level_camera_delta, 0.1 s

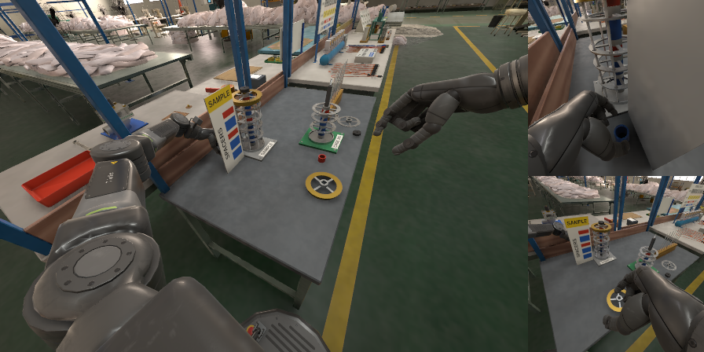R 227 211 289, -51 86 -7, -14 -1 99, 29, tips 15 16 125, 15 77 126, 6 43 74, -10 40 66, -22 39 59. L -213 487 655, 44 87 -23, -46 0 -89, 33, tips 15 -14 124, 15 -80 126, 6 -44 74, -10 -40 66, -21 -39 59. Base. Head 37 40. Camera 558, -5 72 69, 100 7 0

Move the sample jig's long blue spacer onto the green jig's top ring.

R500500500500500500501t500500500i500500500m500500500r500500500l501500499 L501506499500500500495t500494500i500505500m500500500r500500500l499500500 B500500500 E499500
